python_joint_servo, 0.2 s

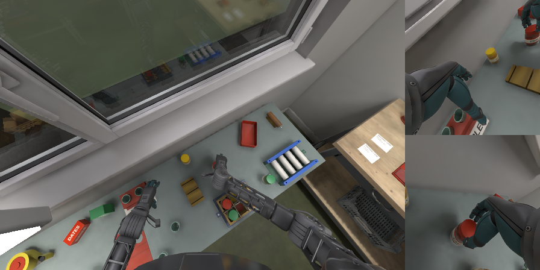R joints 6 23 -61 89 -22 -64 86, 373 -93 872, 0 0 -100, 97 -24 0, 52, tips 15 13 125, 24 80 126, 7 78 126, -10 40 66. L joints -57 12 -4 125 -9 -32 20, 202 241 953, 0 0 -100, -100 0 0, 96, tips 15 12 123, 21 -106 124, 4 -106 125, -13 -107 122. Torso joints 636. Base. Head 0 69. Camera 216 0 1774, 36 0 -93, 0 -100 0
right.servo_j([0.097, 0.405, -1.066, 1.561, -0.385, -1.125, 1.505])
right.gripper.move(0.052)
right.move_thumb(0.015, 0.013, 0.125)
right.move_index(0.024, 0.080, 0.126)
right.move_middle(0.007, 0.078, 0.126)
right.move_ring(-0.010, 0.040, 0.066)
left.servo_j([-0.997, 0.210, -0.070, 2.186, -0.163, -0.551, 0.344])
left.gripper.move(0.096)
left.move_thumb(0.015, 0.012, 0.123)
left.move_index(0.021, -0.106, 0.124)
left.move_middle(0.004, -0.106, 0.125)
left.move_ring(-0.013, -0.107, 0.122)
torso.move(0.636)
base.move(0.000, 0.000, 0.000)
head.move(-0.001, 1.201)

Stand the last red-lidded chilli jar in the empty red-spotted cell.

right.servo_j([0.098, 0.397, -1.068, 1.531, -0.394, -1.105, 1.517])
right.gripper.move(0.046)
right.move_thumb(0.015, 0.012, 0.125)
right.move_index(0.024, 0.075, 0.126)
right.move_middle(0.007, 0.072, 0.126)
left.servo_j([-0.998, 0.211, -0.070, 2.188, -0.162, -0.551, 0.344])
